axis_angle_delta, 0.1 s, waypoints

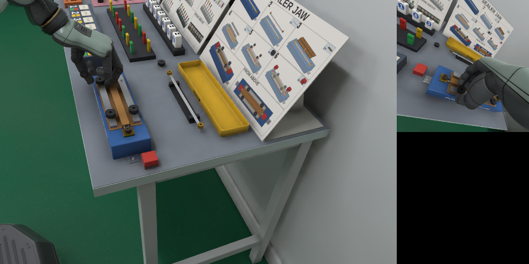R 548 35 875, 0 0 -100, 92 -39 0, 25, tips 20 34 148, 30 79 150, 8 79 150, -13 49 79. Base. Camera 375 -690 1361, 42 61 -68, 86 -51 7

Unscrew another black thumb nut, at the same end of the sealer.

position: 0.1 0.1 0.0; rotation: -0.01 0.01 -1.00 22.5; gripper: 2.5; thumb: 0.0 0.1 0.0; index: 0.0 0.0 0.0; middle: 0.0 0.0 0.0; ring: 0.0 0.0 -0.1
base: -0.1 0.0 0.0
